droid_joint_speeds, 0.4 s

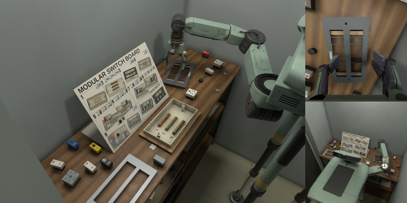R joints 68 102 -81 94 -78 98 -78, 721 -180 867, -1 0 -100, 97 26 -1, 87. Torso joints 559. Base. Camera 235 741 1566, 41 -60 -69, -82 -57 1

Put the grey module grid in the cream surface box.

[0.02, -0.10, -0.11, 0.08, -0.10, -0.11, 0.03, 0.27, 0.000, 0.000, 0.000, 0.000]
